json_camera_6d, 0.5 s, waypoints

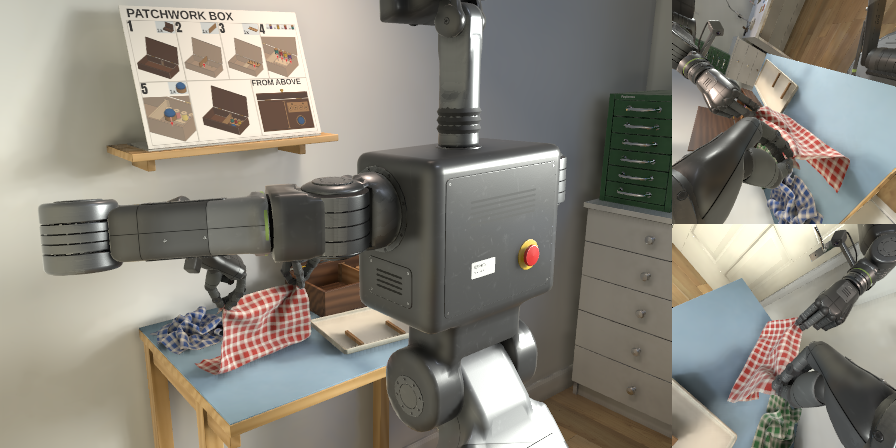R -82 127 1303, -19 83 52, -81 17 -56, 0, tips 13 42 124, 23 43 123, 4 49 126, -10 43 56, -22 42 51. L -227 158 1201, -19 83 52, -92 4 -40, 0, tips 16 -43 122, 23 -56 125, 6 -52 123, -10 -43 56, -22 -42 51. Base. Camera 604, -2 -97 -26
{"right": {"position": [-0.082, 0.127, 1.303], "rotation": [0.554, 0.534, -0.638, -0.809, 0.167, -0.563], "gripper": 0.000, "thumb": [0.013, 0.042, 0.124], "index": [0.023, 0.043, 0.123], "middle": [0.004, 0.049, 0.126], "ring": [-0.010, 0.043, 0.056], "little": [-0.022, 0.042, 0.051]}, "left": {"position": [-0.227, 0.158, 1.201], "rotation": [0.353, 0.558, -0.751, -0.915, 0.039, -0.401], "gripper": 0.000, "thumb": [0.016, -0.043, 0.122], "index": [0.023, -0.056, 0.125], "middle": [0.006, -0.052, 0.123], "ring": [-0.010, -0.043, 0.056], "little": [-0.022, -0.042, 0.051]}, "base": [0.000, 0.000, 0.000]}

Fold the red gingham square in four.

{"right": {"position": [-0.061, 0.157, 1.283], "rotation": [0.558, 0.518, -0.648, -0.810, 0.168, -0.562], "gripper": 0.000, "thumb": [0.017, 0.061, 0.117], "index": [0.021, 0.039, 0.121], "middle": [0.005, 0.040, 0.121], "ring": [-0.010, 0.043, 0.056], "little": [-0.021, 0.042, 0.051]}, "left": {"position": [-0.207, 0.188, 1.180], "rotation": [0.325, 0.542, -0.775, -0.927, 0.023, -0.373], "gripper": 0.000, "thumb": [0.017, -0.053, 0.118], "index": [0.022, -0.051, 0.122], "middle": [0.006, -0.051, 0.122], "ring": [-0.010, -0.041, 0.057], "little": [-0.021, -0.041, 0.052]}, "base": [0.000, 0.000, 0.000]}
